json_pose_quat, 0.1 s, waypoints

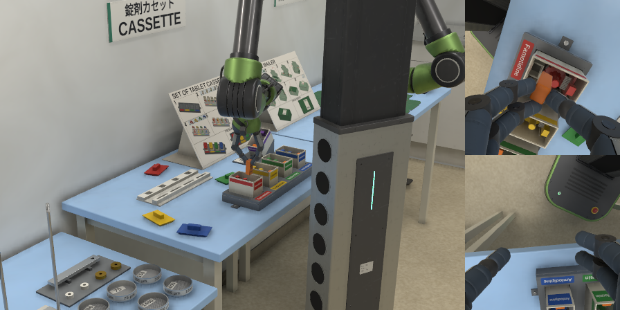R 221 -229 154, 0 1 -100, -49 87 1, 68, tips 0 -43 145, 12 42 147, -12 42 147. L 232 155 151, -5 -6 -100, 67 74 -8, 6, tips 0 11 145, 12 -15 147, -12 -7 146. Base. Camera -1414 1069 860, 83 -43 -35, -46 -89 0
{"right": {"position": [0.221, -0.229, 0.154], "rotation": [0.000, -0.253, 0.967, 0.005], "gripper": 0.068, "thumb": [0.000, -0.043, 0.145], "index": [0.012, 0.042, 0.147], "middle": [-0.012, 0.042, 0.147]}, "left": {"position": [0.232, 0.155, 0.151], "rotation": [0.013, -0.358, -0.933, 0.037], "gripper": 0.006, "thumb": [0.000, 0.011, 0.145], "index": [0.012, -0.015, 0.147], "middle": [-0.012, -0.007, 0.146]}, "base": [0.000, 0.000, 0.000]}

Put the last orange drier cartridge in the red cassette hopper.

{"right": {"rotation": [-0.003, -0.255, 0.967, -0.001], "gripper": 0.067, "index": [0.012, 0.043, 0.147], "middle": [-0.012, 0.043, 0.147]}, "left": {"position": [0.221, 0.139, 0.144], "rotation": [0.016, -0.357, -0.933, 0.042], "gripper": 0.000, "thumb": [0.000, 0.007, 0.143], "index": [0.012, -0.008, 0.145], "middle": [-0.012, -0.005, 0.145]}}
